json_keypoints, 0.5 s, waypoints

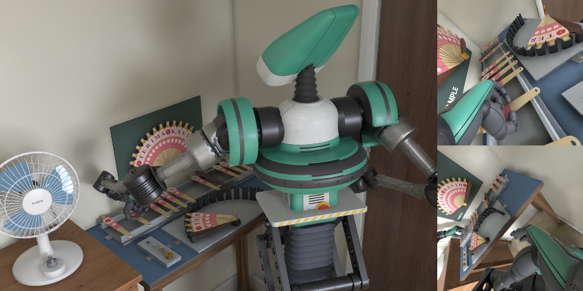R 180 -84 108, -17 96 -23, 85 2 -53, 96, tips 15 -12 123, 21 106 124, 4 106 125, -13 107 122, -28 104 102. L 363 519 22, -1 0 -100, -54 84 0, 9, tips 18 -29 107, 18 -62 109, 6 -44 69, -10 -40 62, -21 -40 56. Base. Camera -1208 464 1015, 89 -15 -42, -19 -98 -6
{"right": {"points": [200.5, -199.5, 135.6, 131.1, -85.7, 138.2, 229.8, -83.3, 77.3], "thumb": [14.9, -12.1, 123.1], "index": [21.1, 105.7, 124.2], "middle": [3.9, 106.4, 125.3], "ring": [-12.5, 106.7, 121.6], "little": [-28.2, 104.4, 102.2]}, "left": {"points": [364.6, 519.6, 142.1, 355.1, 531.4, 22.1, 370.8, 506.7, 22.0], "thumb": [18.0, -28.6, 107.4], "index": [18.2, -62.0, 108.6], "middle": [6.4, -43.8, 69.2], "ring": [-10.0, -40.4, 61.6], "little": [-21.0, -40.0, 55.7]}, "base": [0.0, 0.0, 0.000]}

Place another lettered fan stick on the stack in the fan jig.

{"right": {"points": [200.7, -199.5, 135.8, 131.1, -85.9, 138.2, 229.8, -83.3, 77.3], "index": [21.1, 105.6, 124.2], "ring": [-12.6, 106.7, 121.6]}, "left": {"points": [362.4, 511.9, 192.3, 355.6, 520.0, 72.3, 366.4, 503.2, 72.2], "thumb": [18.0, -31.0, 106.1], "index": [18.8, -58.1, 107.0], "middle": [6.4, -43.8, 69.0], "ring": [-10.1, -40.4, 61.1], "little": [-20.5, -40.1, 55.8]}, "base": [0.0, -0.1, 0.000]}
